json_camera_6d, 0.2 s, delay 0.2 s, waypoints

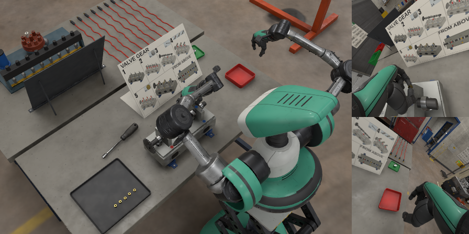R 385 -312 1678, 2 61 79, -43 -71 56, 22, tips 15 21 124, 16 72 125, 6 44 74, -10 40 66, -21 39 60. L 67 -61 1616, 3 61 79, 93 27 -24, 0, tips 17 -36 106, 19 -56 108, 7 -45 63, -10 -43 56, -22 -41 51. Base. Camera 1404, -2 -61 -80
{"right": {"position": [0.385, -0.312, 1.678], "rotation": [-0.902, 0.355, -0.245, -0.431, -0.710, 0.558], "gripper": 0.022, "thumb": [0.015, 0.021, 0.124], "index": [0.016, 0.072, 0.125], "middle": [0.006, 0.044, 0.074], "ring": [-0.010, 0.040, 0.066], "little": [-0.021, 0.039, 0.060]}, "left": {"position": [0.067, -0.061, 1.616], "rotation": [0.356, -0.749, 0.559, 0.934, 0.268, -0.236], "gripper": 0.000, "thumb": [0.017, -0.036, 0.106], "index": [0.019, -0.056, 0.108], "middle": [0.007, -0.045, 0.063], "ring": [-0.010, -0.043, 0.056], "little": [-0.022, -0.041, 0.051]}, "base": [0.000, 0.000, 0.000]}

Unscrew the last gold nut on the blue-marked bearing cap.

{"right": {"position": [0.385, -0.312, 1.678], "rotation": [-0.898, 0.362, -0.252, -0.440, -0.705, 0.556], "gripper": 0.022, "thumb": [0.015, 0.021, 0.124], "index": [0.015, 0.072, 0.126], "middle": [0.006, 0.044, 0.074], "ring": [-0.010, 0.040, 0.066], "little": [-0.021, 0.039, 0.060]}, "left": {"position": [0.070, -0.063, 1.615], "rotation": [-0.527, -0.673, 0.520, 0.850, -0.427, 0.308], "gripper": 0.000, "thumb": [0.018, -0.037, 0.105], "index": [0.019, -0.054, 0.108], "middle": [0.007, -0.044, 0.064], "ring": [-0.010, -0.043, 0.056], "little": [-0.021, -0.040, 0.052]}, "base": [0.000, 0.001, 0.000]}
